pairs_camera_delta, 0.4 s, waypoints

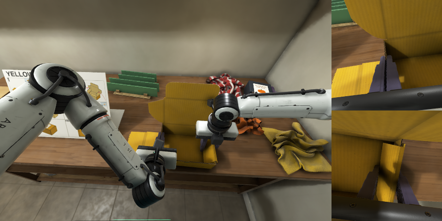R 178 162 539, 5 66 75, 99 4 -10, 34. L -19 109 545, 8 -30 95, 100 7 -6, 2. Base. Head 0 49. Camera 535, 0 -66 -75

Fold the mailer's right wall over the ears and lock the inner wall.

R: position x=+3 y=-1 z=-2 rotation rx=+0.1 ry=+0.4 rz=-0.8 grip=-10 | L: position x=+0 y=+0 z=+0 rotation rx=+0.1 ry=-0.1 rz=-0.1 grip=-2 | base forward=+0 left=+0 turn_left=+0.0 | head pan=+0.1 tilt=-0.1
